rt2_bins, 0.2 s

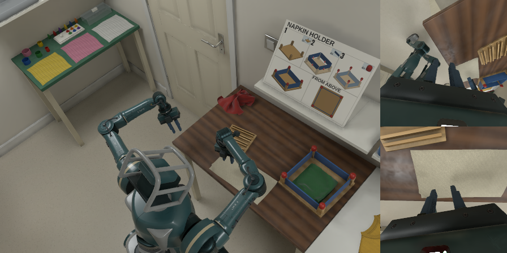R 469 63 846, 1 -4 -100, 29 -96 4, 34. L 399 374 900, 0 -42 -91, 80 -55 25, 26. Base. Camera -168 -657 2369, 33 53 -78, 73 -67 -14

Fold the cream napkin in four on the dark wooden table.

0 129 143 122 128 129 116 176 129 129 128 128 128 128 194 128 128 128
